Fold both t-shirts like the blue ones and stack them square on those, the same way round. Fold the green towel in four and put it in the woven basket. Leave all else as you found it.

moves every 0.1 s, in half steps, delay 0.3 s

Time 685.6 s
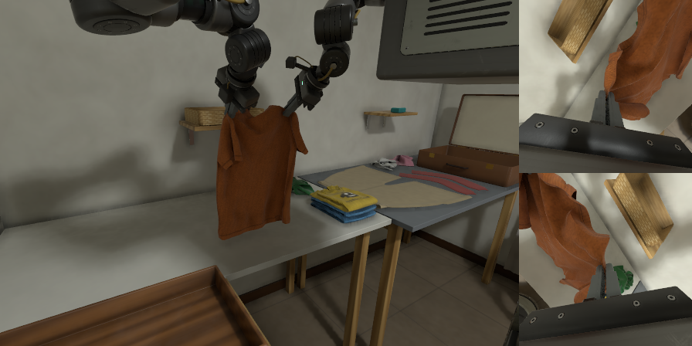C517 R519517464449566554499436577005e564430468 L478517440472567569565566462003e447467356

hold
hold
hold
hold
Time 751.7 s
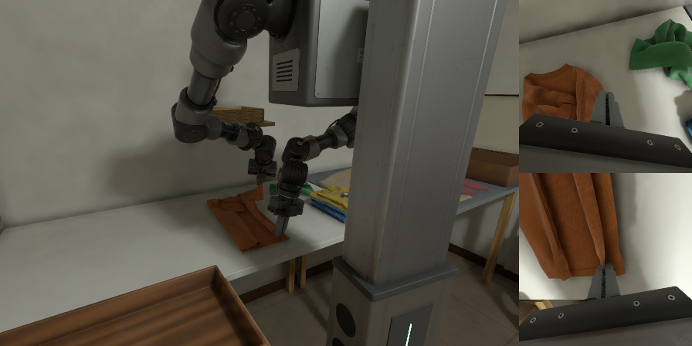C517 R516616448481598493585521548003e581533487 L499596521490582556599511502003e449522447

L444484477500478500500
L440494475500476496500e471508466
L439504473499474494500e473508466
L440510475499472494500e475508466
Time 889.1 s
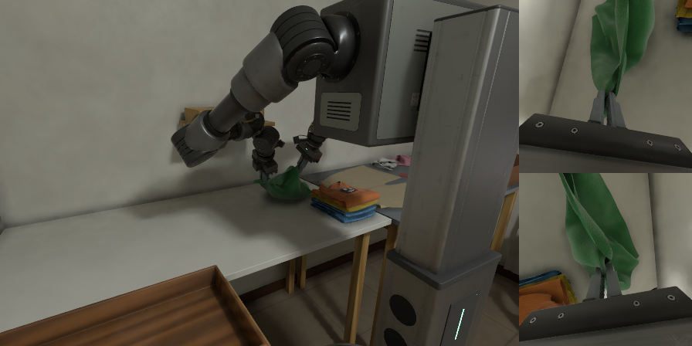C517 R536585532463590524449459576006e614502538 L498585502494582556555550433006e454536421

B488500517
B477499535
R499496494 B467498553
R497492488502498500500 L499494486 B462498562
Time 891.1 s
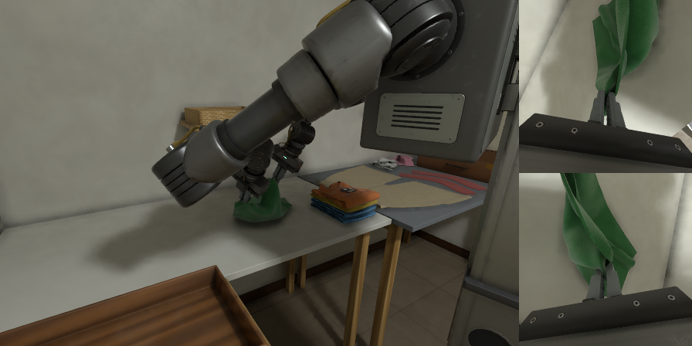C517 R513586494457590511428459557006e589502522 L486585453477583551573550453006e468536365

R500470502e500470500 L500470500e500470500
R500454500e500456500 L500454502e500456502
R502446498e500450502 L502446500e499450506
R502446498e500448500 L502446500e499450506
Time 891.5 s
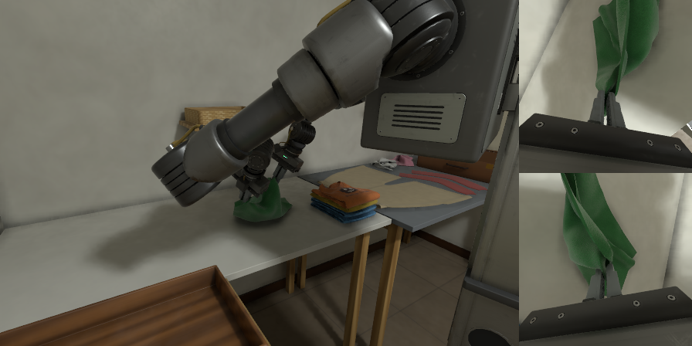C517 R513583493457590511428459557006e589499522 L486583453477583551573550453006e468533366

R500450500e500450500 L502450498e498452504
R500456500e500456500 L500456500e500456500
R500456500e500456500 L500456500e500456500
R500456500e500456500 L500456500e500456500
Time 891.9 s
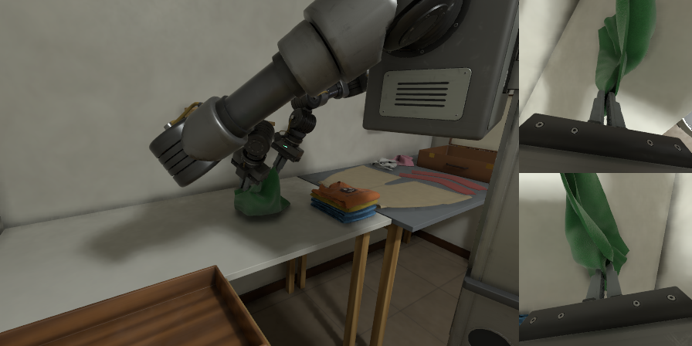C517 R513573493457590511428459557006e589489523 L486573453477582552573550453006e467523367

R500456500e500456500 L500456500e500456500
R500458500e500458500 L500458500e500458498
R500462500e500460500 L500462498e502460496
R500472500e500468498 L500472498e503466492
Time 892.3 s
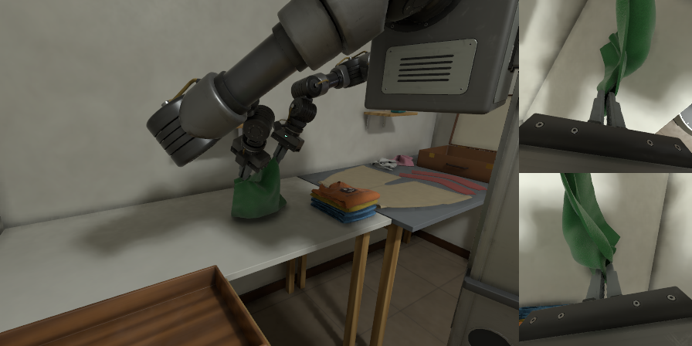C517 R513564493457590511428459557006e588480523 L486564453477583551573550453006e467514367

Re500482498 Le503482494
hold
L500500500
R500496500
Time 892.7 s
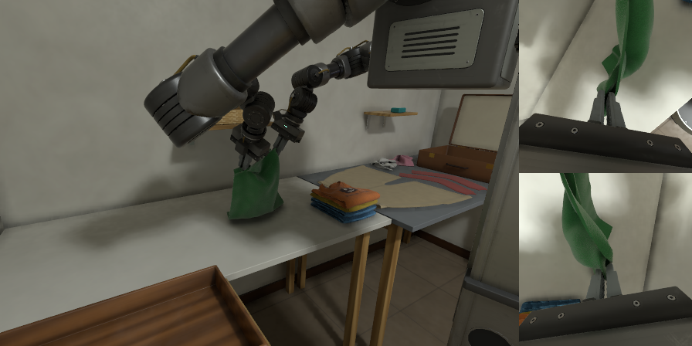C517 R513557493457590511428459557006e588474522 L486557453477583551573550453006e468507366

hold
hold
hold
hold
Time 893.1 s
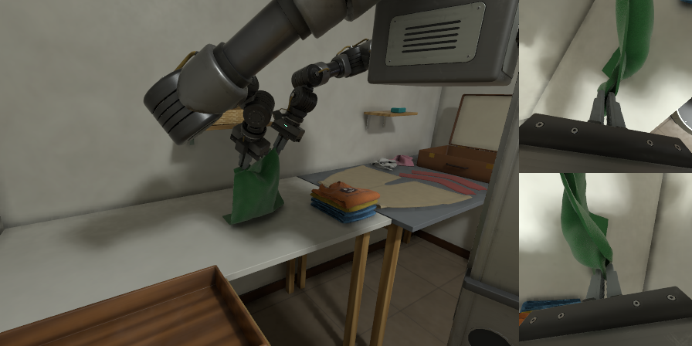C517 R513557493457590511428459557006e589474522 L486557453477583551573550453006e468507365

hold
hold
hold
hold
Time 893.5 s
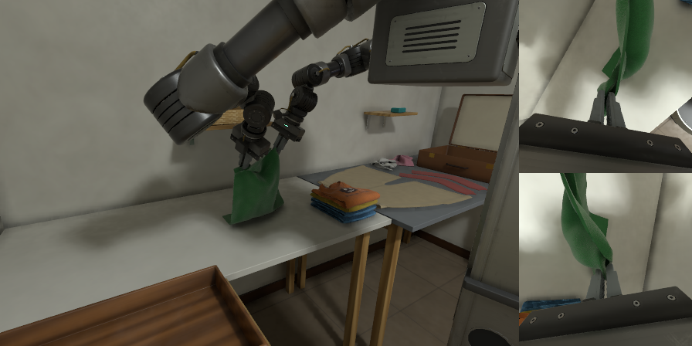C517 R513557493457590511428459557006e589474522 L486557453477583551573550453006e468507365

R510504497502504500500 L502504502498504502500
R520510494502510502500 L503510506498510502500
R531520489504516502500 L503518512496518504500
R539524489506520501500 L503522514497522506500
R543526486506524501500 L505524514495524506500
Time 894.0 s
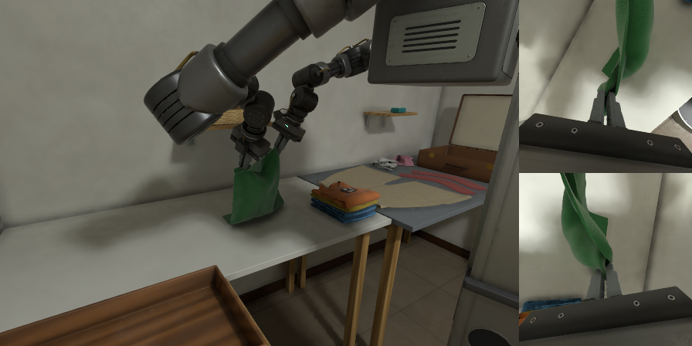C517 R515558493457590513431458559006e589475522 L486558454478583551571550450006e468508365

R543526486506524501500 L505526512495522506500
R543526486506524501500 L505524514495522506500
R541526486506524501500 L505526514495524506500
R541526486506524501500 L503524514495524506500
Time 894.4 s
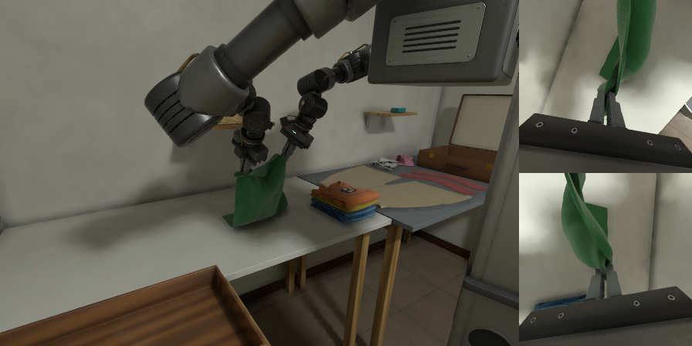C517 R523563490459588523441455567006e589480520 L487563457482584551560551438006e468508365

R541524486506524501500e468516473 L503522514497522506500
R533520489504520502500e466504475 L503518512496518504500
R522512494504514502500e470498480 L503514508498512502500
R514508497e483500487 L502506504498508502500
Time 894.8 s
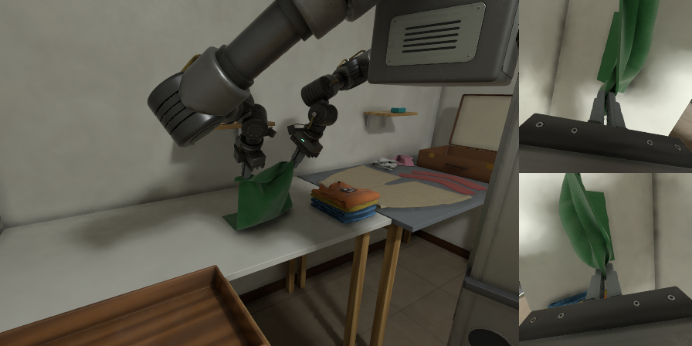C517 R532568488463587533453452574006e585485516 L488568460487585551546551427006e469508367

hold
R500500502500502500500 L500498500500500500500
R500500502
L500500498
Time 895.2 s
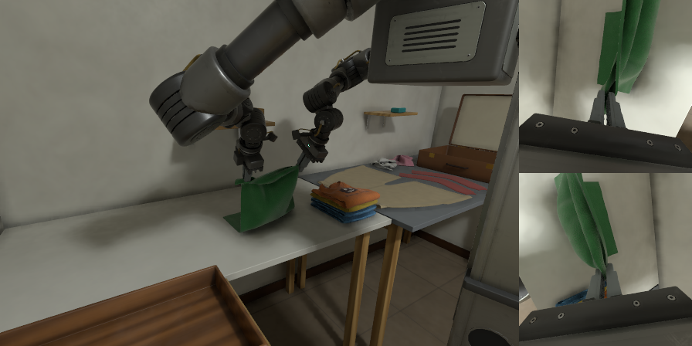C517 R534570487464586537458450576006e581485513 L488570461489586550541550424006e469508368

hold
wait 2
R500500500500502502500
L500500500
R500508500e498508500 L500508500e498508502
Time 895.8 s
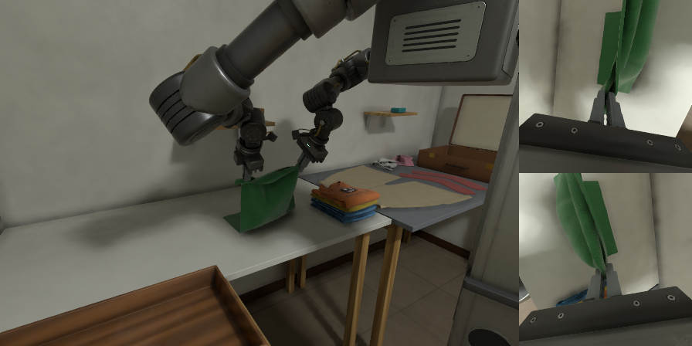C517 R534570487464586537458450576006e581485513 L488570461489586550541550424006e469508367

R500522500e498522500 L500524500e498522502
R500540500e500540500 L500540500e500540500
R500552500e504550500 L500552500e502548498
R500554500e504552500 L500554500e504550498
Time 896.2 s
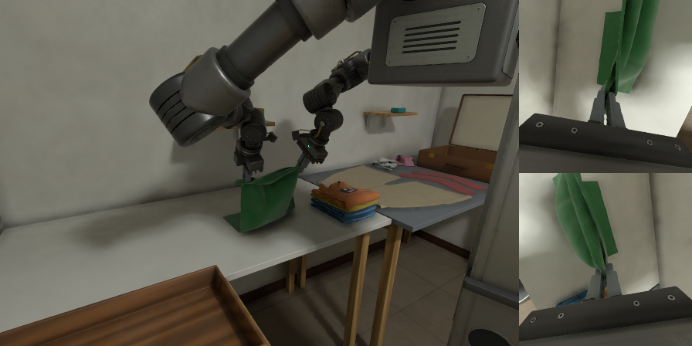C517 R534572487464586537459450576006e581487513 L488572461489586550541550424006e469510368

R500550500e504548500 L500550500e502546498
R502542500e502542502 L500542500e500544500
R502540500e500542502 L502540500e500542500
R500540500e500540500 L500540500e500542500
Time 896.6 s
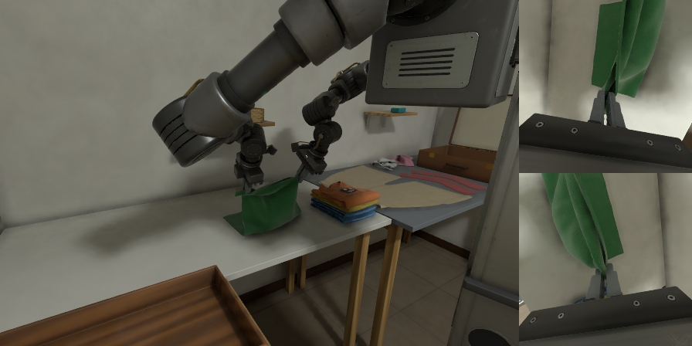C517 R534583487464586537459450576006e581497513 L488583461489586550541550424006e470520367

R500540500e500540500 L500540500e500540500
R500534500e498536500 L500534500e498536502
R500520500e494524503 L500518500e494528504
Re494510501
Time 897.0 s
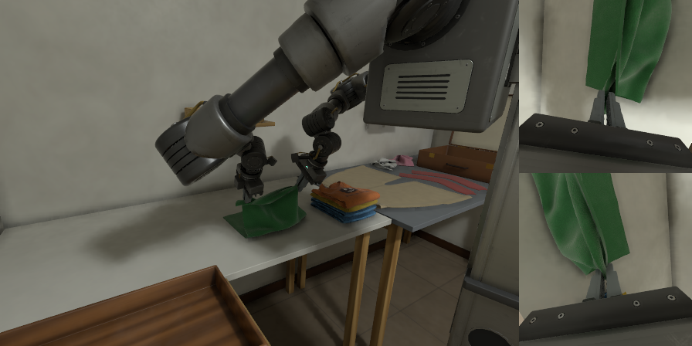C517 R534591487464586537459450576006e581506513 L488591461489586550541550424006e470528367

hold
hold
hold
hold
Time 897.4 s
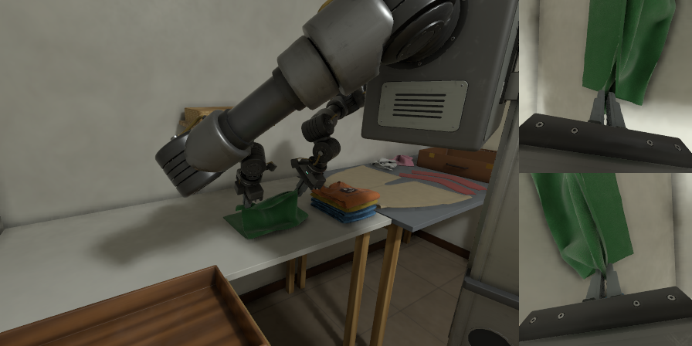C517 R534594487464586537459450576006e581509513 L488593461489586550541550424006e469532368

R495504510494500497500 L495506508494500497500
R490506523485500491500 L490508519485500493500
R485512535479500488500 L485512531479500490500
R481516542475500486500 L483516538475500488500
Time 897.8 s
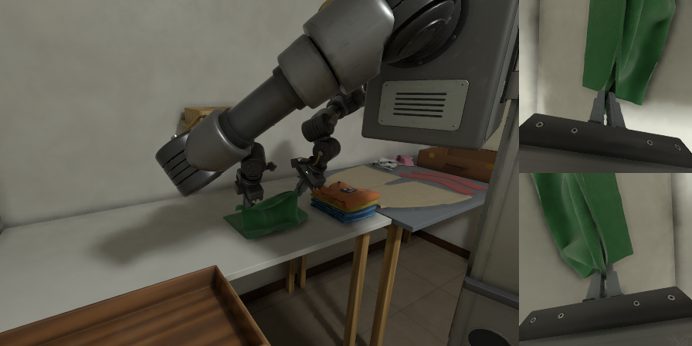C517 R534594487465586536458451577006e581509514 L488594461489586549542549423006e469532369

R480520544477498488500 L481520538477498488500
R478522542481496492500 L481522536481496490495
R479526538485496493500 L481528532483496493500
R483528536487498493500 L482530530486496495500
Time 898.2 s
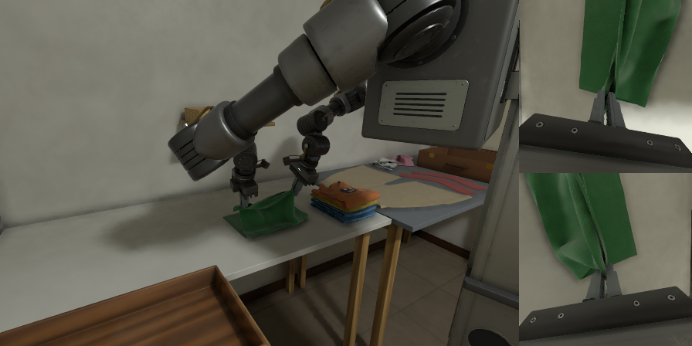C517 R531597495473594522454467583006e589506520 L484597468496593535545533417006e472527384

R486524529490498495500 L486526525490498495500
R492518519492498497500 L491518517492498497500
R495510508 L495510506
hold
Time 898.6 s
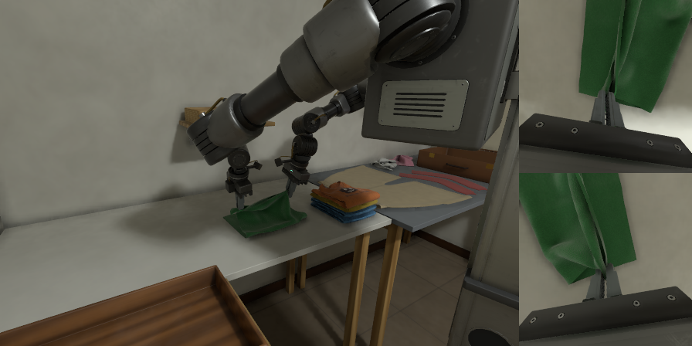C517 R527603502477597513451477584006e590507520 L481603474501597526549522416004e478524397

hold
hold
L500500500
hold
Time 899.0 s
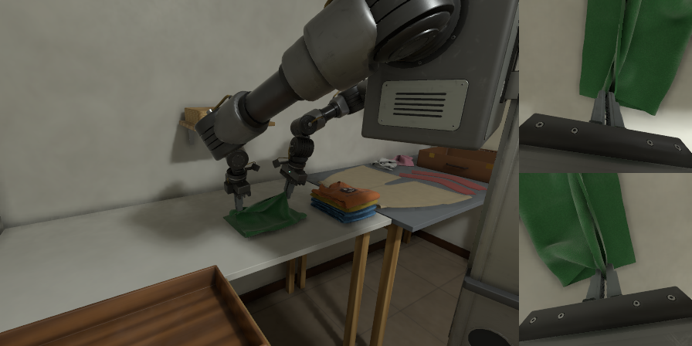C517 R526604503478597511451479584006e590508520 L480604475501597524549521415004e479523399

R500504504500498500500 L500504504500498500500
R499510512 L499510508
R496518520498496500500 L497518512498496500500
R492526527498494500500 L498526518498492502500
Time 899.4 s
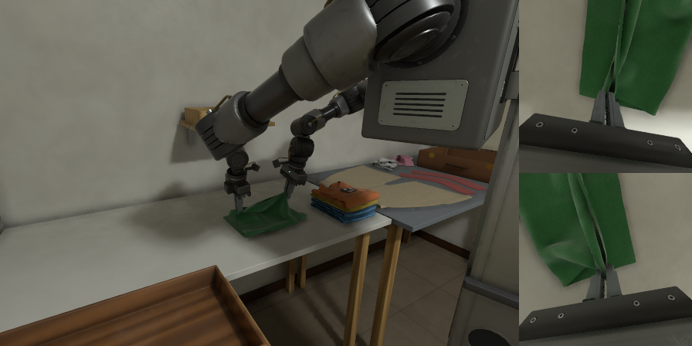C517 R526604504478597512450479584006e590508520 L480605476501597524550521416004e479523399

R492532529498494498500 L498532522
R494536527502496496500 L500536520500496502500
R494532521 L497530514498498502500
R497526514504500496500 L499524508498498502500
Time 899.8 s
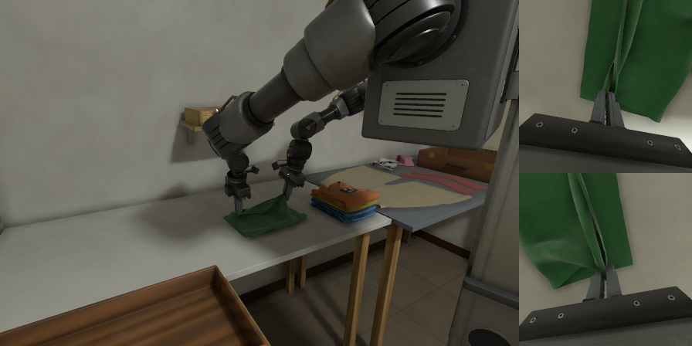C517 R525609509478597510447480583006e590510519 L480610479499597523553520417004e484523404

R497516510502500498514 L497514508500498502516
R493504511502500500500 L495506510502500502500
R491498515504500502530e492492499 L491500513502500502532
R489494515504500504500 L491496515504500504500
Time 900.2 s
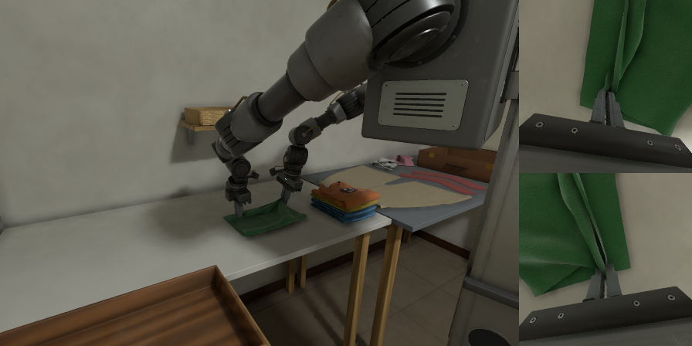C517 R524615512480597511446480582006e588513516 L479615482498597523553521418004e489523409

R489494517504500504520 L489494517504500504540
R489494517504500504500 L489494517504500504540
R487494517504500504516 L490492519504500504540
R489492517506500503500 L489492517504500504540
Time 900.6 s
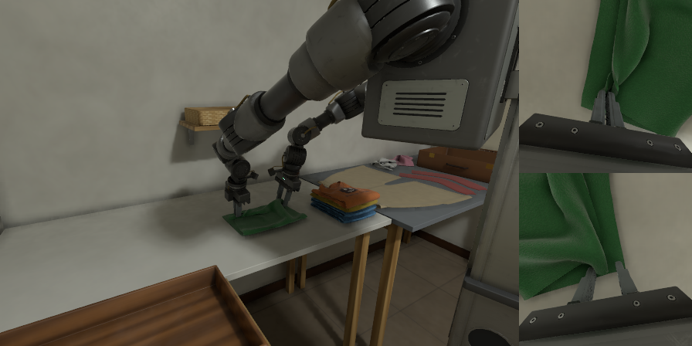C517 R522614515478597514447476581050e587511516 L477614485496597525553524418004e491523411

R493492511 L491492513504500502537
R496496504
hold
hold
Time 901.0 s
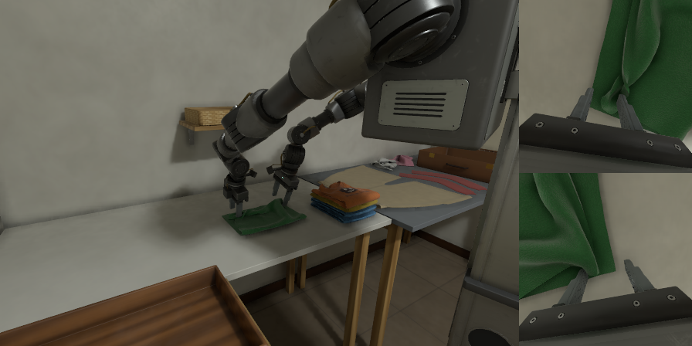C517 R520613518476596517447473580066e586511516 L475613488494596528552527419055e492521413

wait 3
R502480498502500502500 L502482500502500502500
R502462496502500502497 L502464498504500502497
R505454492502500502497 L503458490502500502500
R510464481500502500500 L508466479500500500496
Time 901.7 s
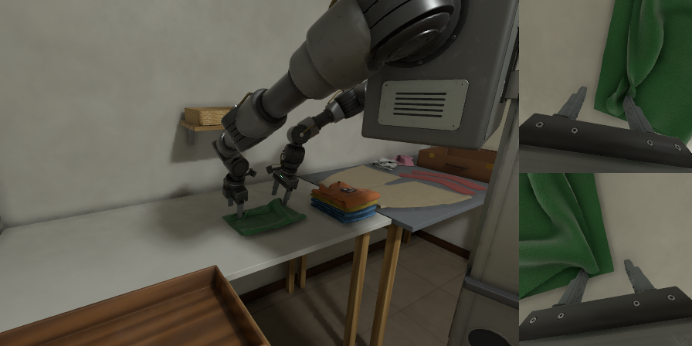C517 R520613518476596517447472580066e587510517 L475612488494596529552527419066e491521412

R521476462496502496500 L517476462496500496500
R529484445494502495496e507490507 L523484444494500495500
R536492429492500495500e504496504 L526492430492502495500
R540496424491500493497 L528496423489502493495
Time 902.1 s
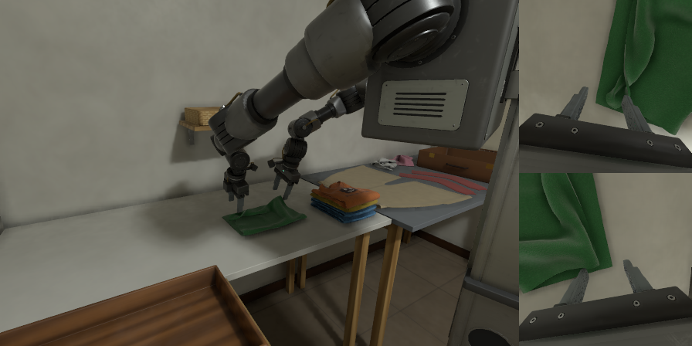C517 R521605516476595518448471580063e589506520 L477605485493595530552529419061e483522404

R538500427489502493500 L530502427487502493500
R536506433487502491497 L529506435487502491497
R535518439485502491500 L527518441487502491500
R531526441487502491500 L525526444487502491500
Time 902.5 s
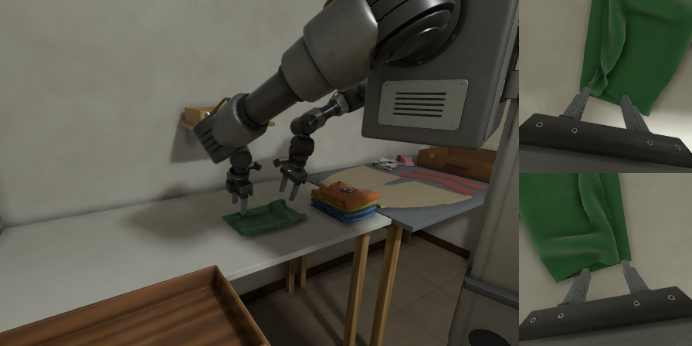C517 R529603502480597513447478582056e590507520 L482603471497597524552522418056e477525394

R524526452489502493500 L520526452489502493500
R517518466492500495500 L515520467492502495500e496500494
R511510483
L502502496
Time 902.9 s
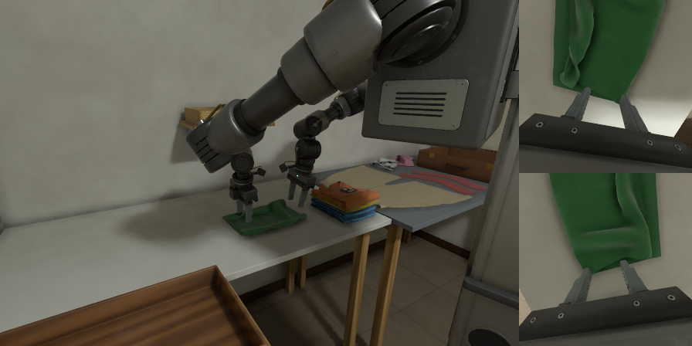C517 R535607489485599505448488585053e590511518 L487607459502599516552512415053e476529389

hold
hold
hold
R500510500 L500510500
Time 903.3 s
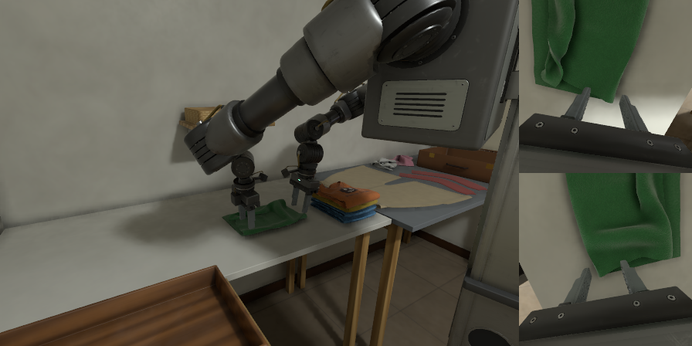C517 R537609486487599502448492585053e590512518 L489609456504599513552509415053e476528389

R500522498 L502522500
R500538496e495518488 L502538500
R497542494 L500542500
R498536496 L500538500
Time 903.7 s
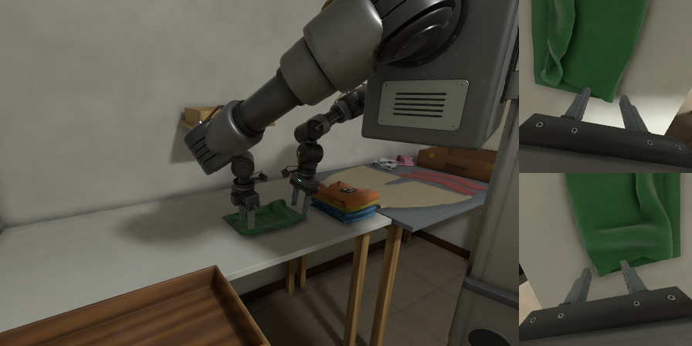C517 R537610486487599502448492585053e590514517 L489610456504599513552509415053e476529389

R498526496 L500526502
R500514498 L502512500
R500506498500500500491 L502506500500500500491
R498504502 L500506502
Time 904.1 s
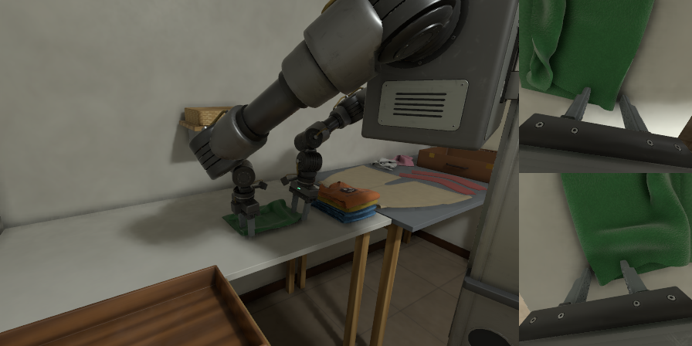C517 R537617485487599502448492585053e589517514 L489618456504599513552509415053e479531390

R496504504500500500484 L499506506500500500484
R497504506 L497504506
R499504506498500500490 L496504504498500498492
R497504508 L496506504
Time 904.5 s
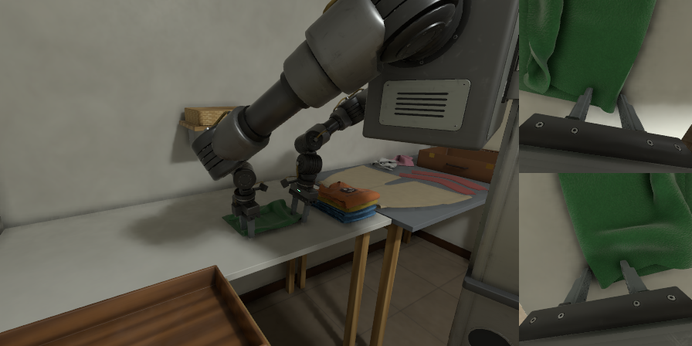C517 R536618485487599502448491585042e589518514 L489618457504599513552509415038e479531390

R497504506498500498494 L496506504498500498492
R497504508 L495506506
R497504506500500498492 L494506504500500500492
R497504508 L495506506
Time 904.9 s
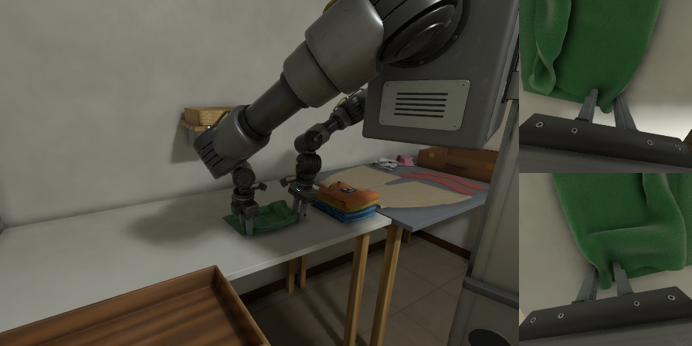C517 R536618486486599502448491585022e589517514 L488618458504599513552509415023e479531391

R497504506500500500494 L496506504498500500494
R497504508 L497506506
R497506510498500500495 L495506506
R495504510498500500495 L495506506
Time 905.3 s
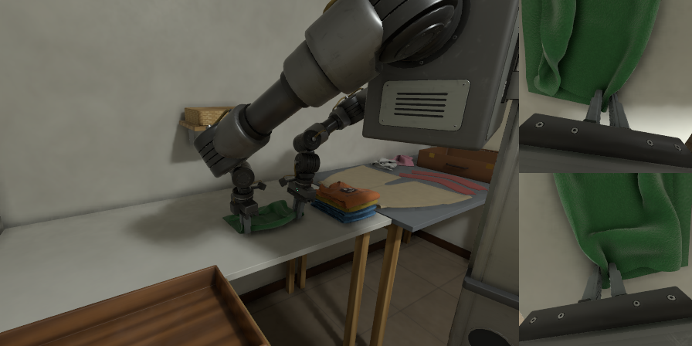C517 R535618487487599502448491585011e589517514 L487618459504599513552510415009e480530392

R497506510 L495506506
hold
R498506504 L496506502
hold
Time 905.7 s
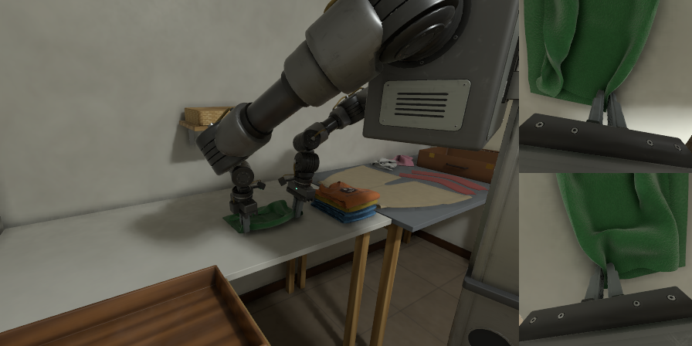C517 R534617489486599502447491585009e589517515 L487618460504599513551509415009e480530394

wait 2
R499494506504502502500 L494494504504500502500
R497482508506502503500 L493480509506500503500
R493466515510504505500 L489466515510502505500
R491456517513504507500 L490454519513504507495
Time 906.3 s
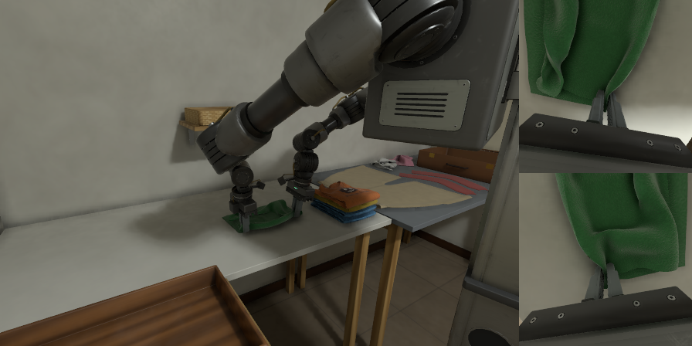C517 R534617489486599502448491585009e589516515 L487617461504599513551509415008e480530394

R490450521517502509500e497468514 L488448521517502509500
R488450523517502511500e495468512 L486450525517502511500
R484452527517502511500 L484454529517502511500
R484458527517502509500 L483458532517502509500
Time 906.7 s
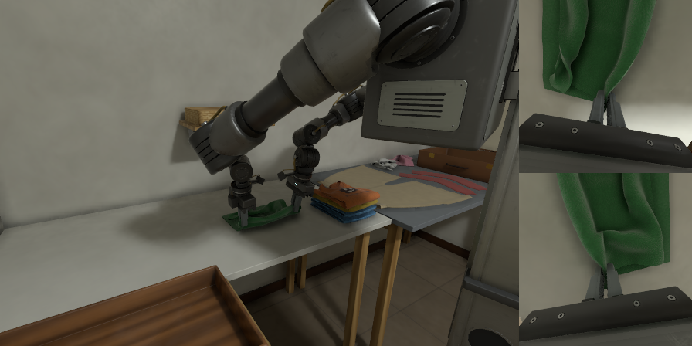C517 R532610492482598510450483585008e589512517 L484610464500598520549518415005e476528390

R486466525515502507500 L484466529515502507500
R489478517510502505500 L490476519510502505500
R495488510 L495488510
R498496504502500502500 L498496504502500502500
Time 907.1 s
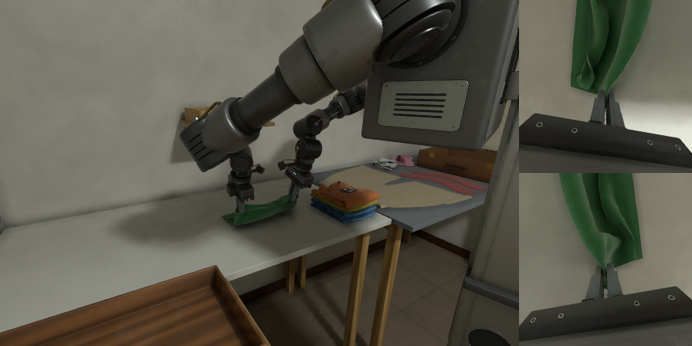C517 R530601497476595521453470583008e588507519 L481601470494595531547530417005e473526388

hold
hold
hold
R502496498 L500496498
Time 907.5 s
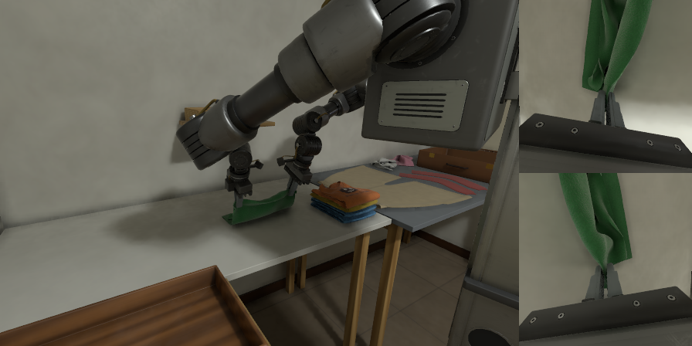C517 R528599499475594524454466582008e588506519 L480599472493594534546534418005e473525388

R500484498e500482500 L500484498e498482498
R500468500e498466500 L500468500e498464498
R500454500e500454500 L500452502e498454500
R502448500e500452502 L502446500e498454500
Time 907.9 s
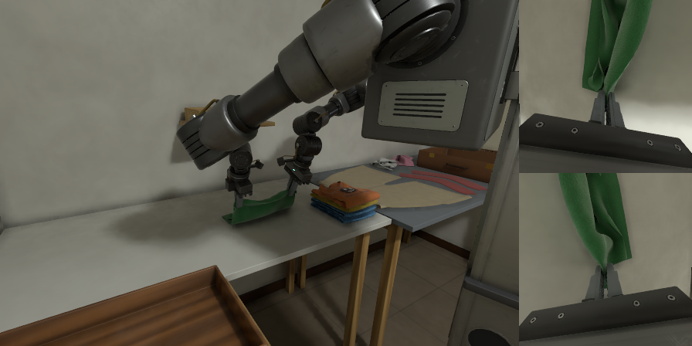C517 R529598499475594524454466582008e588505519 L480598472493594534546534418005e472524388

R500446500e500450502 L500446500e498454498
R500452500e500454500 L500452500e498454498
R500456500e500456500 L500456500e500456498
R500458500e500456500 L500458500e500456498
